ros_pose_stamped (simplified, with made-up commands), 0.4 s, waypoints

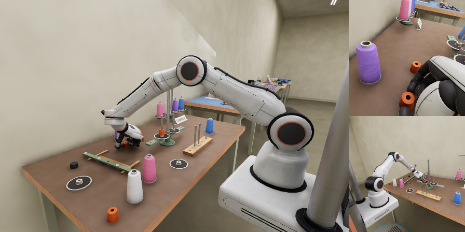R 813 102 7, 42 0 -91, 1 -100 0, 20, tips 24 37 155, 24 96 157, 9 62 105, -14 57 94, -30 56 85. Base. Camera -11 640 458, 62 -73 -27, -76 -65 3
pose: {position: {x: 0.8132, y: 0.1017, z: 0.0069}, orientation: {x: -0.977, y: -0.003, z: -0.214, w: 0.001}}
gripper: {position: 0.0203}
thumb: {thumb_x: 0.0238, thumb_y: 0.0373, thumb_z: 0.1548}
index: {index_x: 0.0239, index_y: 0.0957, index_z: 0.1567}
middle: {middle_x: 0.0092, middle_y: 0.0621, middle_z: 0.1053}
ring: {ring_x: -0.0139, ring_y: 0.0569, ring_z: 0.0939}
little: {little_x: -0.0300, little_y: 0.0555, little_z: 0.0849}
base: {forward: 0.0000, left: 0.0000, turn_left: 0.000}

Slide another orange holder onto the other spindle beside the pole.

gripper: {position: 0.0131}
thumb: {thumb_x: 0.0249, thumb_y: 0.0414, thumb_z: 0.1548}
index: {index_x: 0.0252, index_y: 0.0879, index_z: 0.1568}
middle: {middle_x: 0.0092, middle_y: 0.0618, middle_z: 0.1050}
ring: {ring_x: -0.0141, ring_y: 0.0574, ring_z: 0.0936}
little: {little_x: -0.0296, little_y: 0.0558, little_z: 0.0843}
base: {forward: 0.0001, left: 0.0001, turn_left: 0.000}
